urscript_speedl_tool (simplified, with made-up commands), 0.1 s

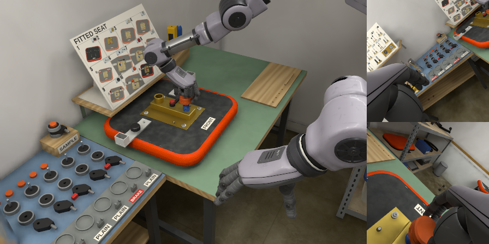R -12 748 1105, 0 100 0, 94 0 -34, 47, tips 15 14 125, 23 76 126, 5 75 126, -11 40 66, -27 38 59. L 118 488 391, -4 100 -8, 87 0 -49, 96, tips 15 12 123, 26 -105 124, 5 -106 125, -16 -106 122, -40 -102 103. Base. Camera 893, -2 62 79, 100 3 0

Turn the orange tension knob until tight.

right: speedl(in_tool([0.000, 0.000, 0.000, 0.00, 0.00, 0.00]), a=5)
right: rq_move(178)
right: set_thumb([0.011, 0.088, -0.030])
right: set_index([-0.010, -0.043, -0.009])
right: set_middle([0.000, -0.040, -0.022])
right: set_ring([0.000, 0.000, 0.000])
right: set_little([0.000, 0.000, 0.000])
left: speedl(in_tool([0.000, 0.000, 0.000, 0.00, 0.00, 0.00]), a=5)
left: rq_move(0)
left: set_thumb([0.000, 0.000, 0.000])
left: set_index([0.000, 0.000, 0.000])
left: set_middle([0.000, 0.000, 0.000])
left: set_ring([0.000, 0.000, 0.000])
left: set_little([0.000, 0.000, 0.000])
set_base([0.000, 0.000, 0.00])
